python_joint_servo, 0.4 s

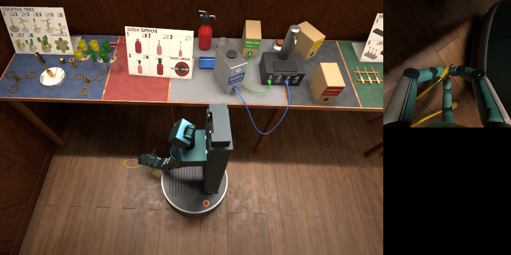R joints 26 21 45 -40 -74 -142, 292 -219 57, -67 3 -74, -33 88 34, 14, tips 0 -18 149, 11 6 149, -14 8 149. Torso joints 61. Base. Camera 23 565 2069, -1 -49 -87, -100 3 -1
arm.servo_j([0.447, 0.365, 0.794, -0.698, -1.283, -2.471])
arm.gripper.move(0.014)
arm.move_thumb(0.000, -0.018, 0.149)
arm.move_index(0.011, 0.006, 0.149)
arm.move_middle(-0.014, 0.008, 0.149)
torso.move(0.061)
base.move(0.000, 0.000, 0.000)

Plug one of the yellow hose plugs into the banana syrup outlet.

arm.servo_j([0.447, 0.383, 0.737, -0.706, -1.255, -2.445])
arm.gripper.move(0.000)
arm.move_thumb(0.000, 0.000, 0.140)
arm.move_index(-0.007, -0.005, 0.136)
arm.move_middle(0.008, -0.009, 0.133)
torso.move(0.085)
